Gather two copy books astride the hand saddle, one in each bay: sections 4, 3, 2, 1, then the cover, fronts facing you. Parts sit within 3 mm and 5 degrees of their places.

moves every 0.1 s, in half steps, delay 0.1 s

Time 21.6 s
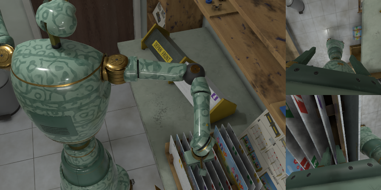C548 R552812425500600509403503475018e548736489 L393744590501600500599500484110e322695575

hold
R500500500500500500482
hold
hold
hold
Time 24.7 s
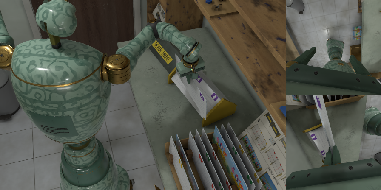C548 R549768513509599513407513466002e508734564 L393744590500600500599500484110e322695575

R498500610502494495500e415512531
R499500612502496495500e420518525
R498498610502496495500e429520517
R500498610503496497500e440524513
R500500610503496497500e449522507
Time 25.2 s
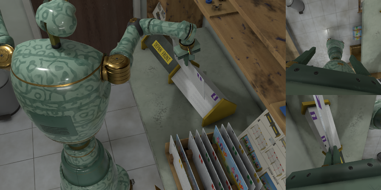C548 R549768542512598514409516462002e486739572 L393744590500600500599500484110e322695575

R501500611503496497500e458526503
R499498612502496495500e470532499
R499500612502496495500e478530498
R500498610504496494500e487522499
R501498611504496494500
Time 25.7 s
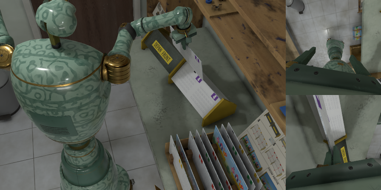C548 R548769572514598515411519459002e476746572 L393744590500600500599500484110e322695575

R499498612502494495500e507520495
R499498612505494496500e511510496
R499498608505496496500
R500500588503498497500
R500500566503498497500
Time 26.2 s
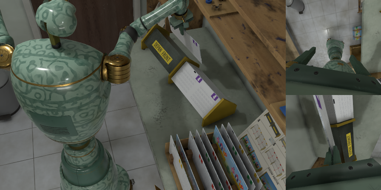C548 R547769601516597517413522456002e479751571 L393744590501600500599499484110e322695575

R501500536
hold
hold
hold
hold
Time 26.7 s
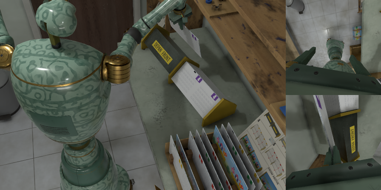C548 R547770610517597519414524456002e482752571 L393744590501600500599500484110e322695575

hold
R500496500
hold
R499496498
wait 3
R486500520500498500509
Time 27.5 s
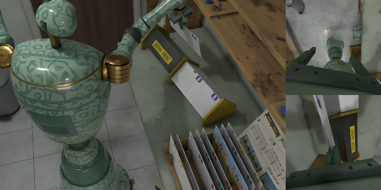C548 R547769610517597518414524456002e482752571 L393744590500600500599500484110e322695575

R472504543
R458506562
R452508570501500502500
R459518559
R471530541501498502500
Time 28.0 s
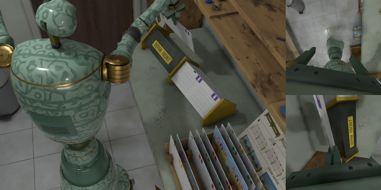C548 R537771624517597517414523455003e482751571 L392744590501600500599500484110e322695575

R479540519500498504500
R485542500498500507500
R484534491498500507500
R479520489498500505500
R473510485
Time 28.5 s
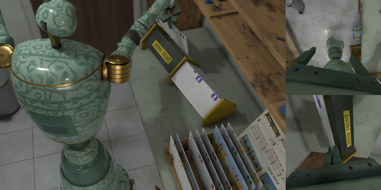C548 R532781626512598516413518454003e480756570 L393744590500600500599500484110e322695575

R469504482
R470504484499500503500
R473506485498500505500
R480508488495500509509
R489514494491500514509
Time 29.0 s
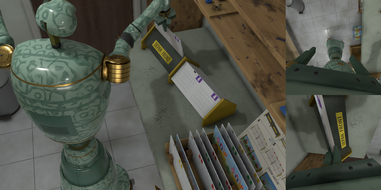C548 R525783622511598516413517454005e472759569 L393744590500600500599500484110e322695575

R505522502488500520509
R520526512487498522509
R527530513491498516509
R526530511498500507509
R518536508499500503509
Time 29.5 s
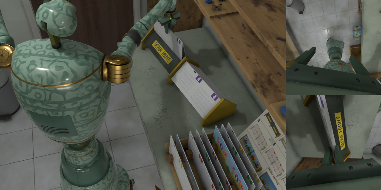C548 R529787624499600509412503453013e481755570 L393744590501600500599500484110e322695575

R513550506499500503509
R510562505497500503509
R510568503498500505509
R507564502499498503509
R504554500500498500509
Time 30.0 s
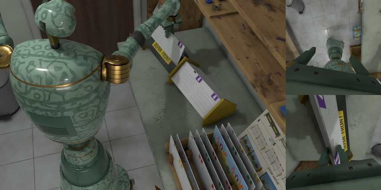C548 R531796625496600508411500454031e487756569 L392744589501600500599499484110e322695575

R504540500500498500509
R504526500500498500509
R502516499499500498509
R502510499499500498509
R502506499500500500509
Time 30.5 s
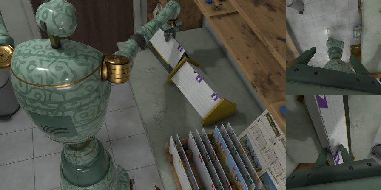C548 R531801626496600507411500454040e487758568 L393744590501600500599500484110e322695575

hold
R501504497500500500509
R501504497500500500540
R500508500500500500540
R500506500500500500539
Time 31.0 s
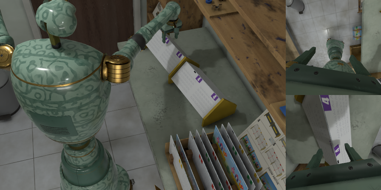C548 R531802625496600507411500454081e487759568 L393744590501600500599500484110e322695575

R500484496
R505456490
R514434471497500499500
R524430447495500498500
R535444426492500497500e482480509
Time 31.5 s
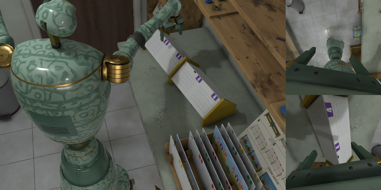C548 R534793622497600506411500454110e487757568 L393744590501600500599500484110e322695575

R541462413492500497500e472470515
R535478420490500497500e479472512
R526486440490500497500
R515492466
R506498487
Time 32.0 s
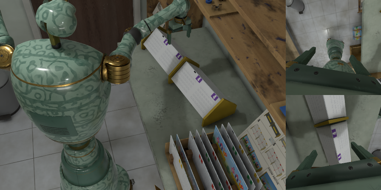C548 R542785604500600502411500454110e482752571 L393744590501600500599500484110e322695575

hold
hold
R507500474500500500460
R517502446500502500460
R525502421500504500460
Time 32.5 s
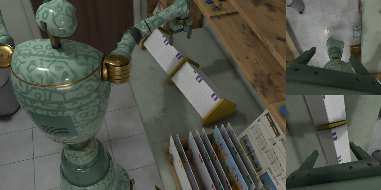C548 R544785600500600501411500454086e482752571 L393744590501600500599500484110e322695575

R529504405498504501460
R530504396498504501460
R531504393498504501486
R532506391497506499500
R534506390
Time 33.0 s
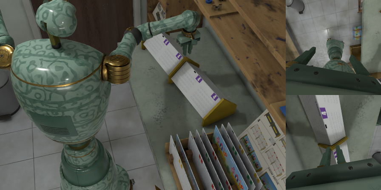C548 R552786575500600501410501457018e483751571 L393744590501600500599499484110e322695575

R534506390498504501500
R534504390498506501500
R532504391498506501500
R533504393498504501500
R533504393500504500500
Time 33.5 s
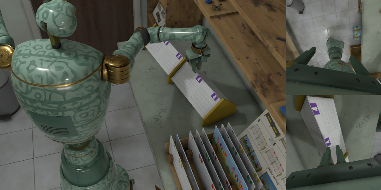C548 R562788546500600501408500461018e494749568 L393744590501600500599499484110e322695575

R533504393499504498500
R533504393497506499500
R533504393498506501500
R533504393500504500500
R532506395499504498500
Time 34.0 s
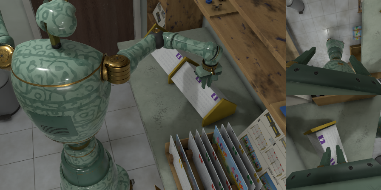C548 R572789518500600501406500466018e512747560 L393744590501600500599499484110e322695575

R534504394499506498500
R534504394
R534504394497504499500
R533504393497506499500
R534504394
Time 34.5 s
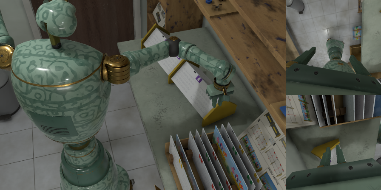C548 R581790490500600500405501469018e531745544 L393744590501600500599499484110e322695575

R534504394499504498500
R534502394499506498500
R531502400
R527502416499504498500
R522502436
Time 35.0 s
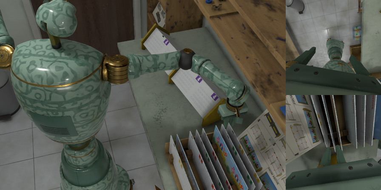C548 R590791463500600501404501473018e544744520 L393744590501600500599499484110e322695575

R512500465
hold
hold
hold
hold
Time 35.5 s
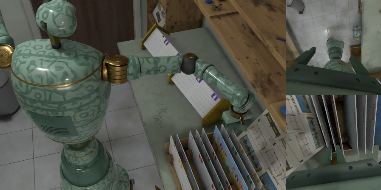C548 R592791456501600500403501474018e546743512 L393744590501600500599500484110e322695575

R501500497
R504508488
R507520469
R511534451
R514542437
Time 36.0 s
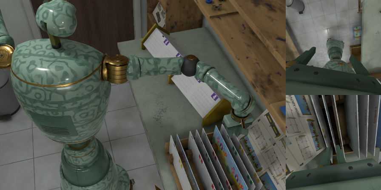C548 R593794452501600500403501474018e547743509 L393744590501600500599499484110e322695575

R515550434
R513558441
R511558457499500498500
R508552477
R503538492
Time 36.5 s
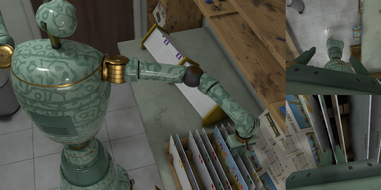C548 R597809438501600501403501474018e548741491 L393744590501600500599499484110e322695575

R499520498499500498500
R500506500
hold
hold
R500500500500500500482
hold
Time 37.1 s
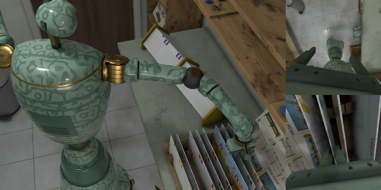C548 R597813438502600501403502475018e548741488 L393744590501600500599500484110e322695575

hold
hold
R500496500
R500474500
R500448500
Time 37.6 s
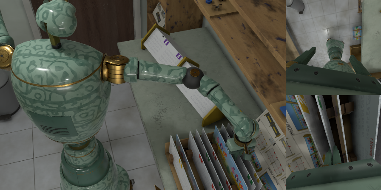C548 R597812438501600501403501475002e548741488 L393744590500600500599500484110e322695575

R499422498
R499402498
R499392498
R497390499
R495392504
